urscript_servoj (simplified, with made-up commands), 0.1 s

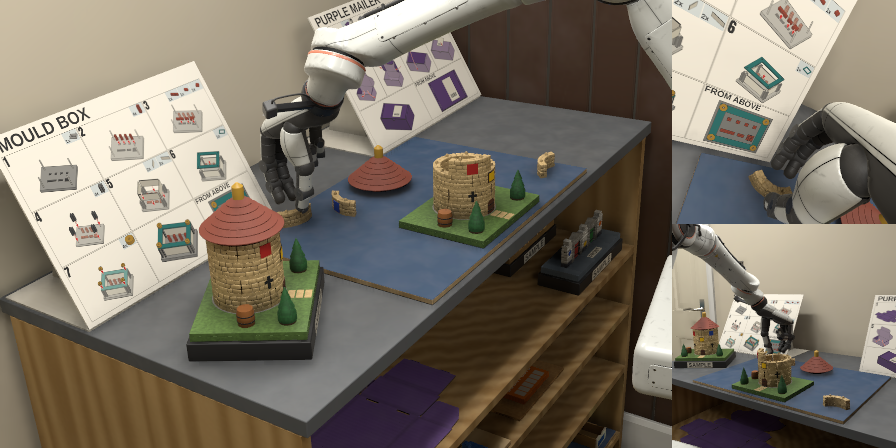R joints -8 28 87 -48 47 50, 770 29 60, 0 0 -100, 85 -52 0, 31, tips 21 40 177, 34 92 178, 9 92 178, -14 57 94, -30 55 84. Torso joints 430. Base. Camera 31 1316 708, 41 -80 -43, -90 -43 -6
servoj([-0.1347, 0.4930, 1.5222, -0.8427, 0.8123, 0.8758])
rq_move(198)
set_thumb([0.021, 0.040, 0.177])
set_index([0.034, 0.092, 0.178])
set_middle([0.009, 0.092, 0.178])
set_ring([-0.014, 0.057, 0.094])
set_little([-0.030, 0.055, 0.084])
set_torso([0.430])
set_base([0.000, 0.000, 0.0000])

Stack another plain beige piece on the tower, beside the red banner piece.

servoj([-0.1354, 0.5091, 1.5389, -0.8620, 0.7878, 0.9202])
rq_move(218)
set_thumb([0.021, 0.046, 0.177])
set_index([0.034, 0.088, 0.178])
set_middle([0.009, 0.087, 0.178])
set_ring([-0.014, 0.057, 0.093])
